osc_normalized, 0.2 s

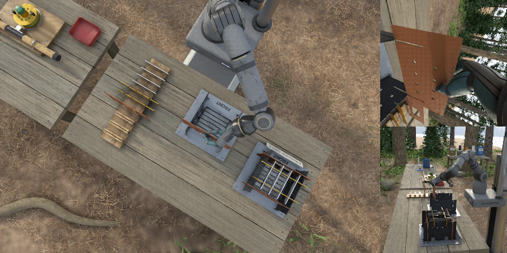R 513 198 1021, 4 -78 -63, 100 8 -3, 0, tips 13 36 104, 18 45 105, 4 45 105. Base. Camera 636 194 1919, -12 -7 -99, -50 86 0

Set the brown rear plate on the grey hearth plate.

[0.000, -0.001, -0.037, 0.000, 0.000, 0.000, 1.00, 0.000, 0.000, 0.000, 0.000, 0.000, 0.000, 0.000, 0.000, 0.000, 0.000, 0.000, 0.000]
